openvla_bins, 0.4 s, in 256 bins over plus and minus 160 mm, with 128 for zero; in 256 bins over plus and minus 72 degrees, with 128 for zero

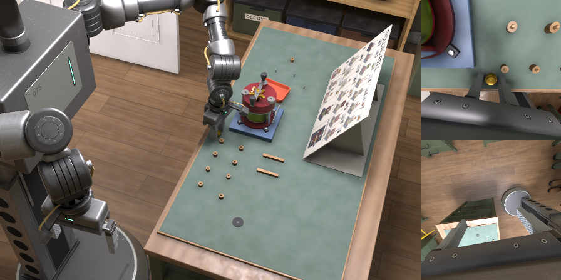R -247 194 1096, -2 66 76, -96 -22 17, 110. L 24 -26 1863, -2 65 76, -55 63 -55, 32. Base. Camera 1418, 2 -65 -76

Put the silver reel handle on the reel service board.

128 128 128 128 128 128 255 132 89 83 127 147 150 74 128 128 128
